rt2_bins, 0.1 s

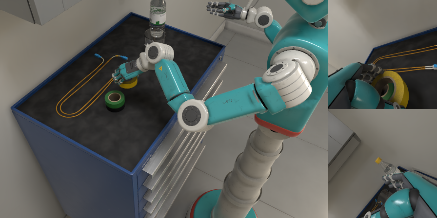R 328 -183 216, 61 77 17, 79 -58 -22, 63, tips 10 -8 81, 14 69 82, 3 70 83, -8 70 80, -19 69 68. L 467 149 95, 30 -20 -93, -73 -68 -9, 54, tips 10 4 82, 14 -59 83, 2 -62 83, -8 -60 80, -18 -56 73. Camera 50 700 726, 30 -59 -75, -87 -49 4

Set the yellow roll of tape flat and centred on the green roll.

0 128 128 128 128 128 128 0 128 128 128 128 128 128 128 128 128 128 128 128 128 128 128 131 137 126 128 128 139 99 128 128 128 128 128 128 128 128 128 128 128 128 128 128 128
